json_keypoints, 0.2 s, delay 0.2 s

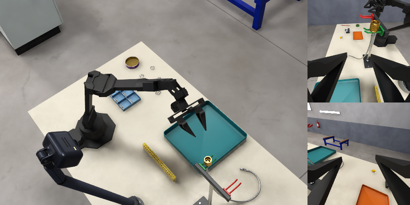R 253 -499 1169, 90 39 -19, 42 -89 16, 66. L 336 -23 1212, -3 -84 -54, -100 6 -5, 46. Camera -95 -537 2342, 27 52 -81, 82 -57 -10
{"right": {"points": [144.9, -545.6, 1191.6, 235.2, -460.6, 1162.1, 271.1, -537.6, 1175.7]}, "left": {"points": [339.3, 78.2, 1276.2, 303.3, -20.9, 1210.0, 369.1, -25.0, 1213.4]}}

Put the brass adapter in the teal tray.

{"right": {"points": [145.0, -545.6, 1191.7, 235.3, -460.6, 1162.2, 271.2, -537.5, 1175.8]}, "left": {"points": [297.9, 20.5, 1271.8, 256.6, -77.9, 1207.6, 322.3, -86.1, 1212.3]}}
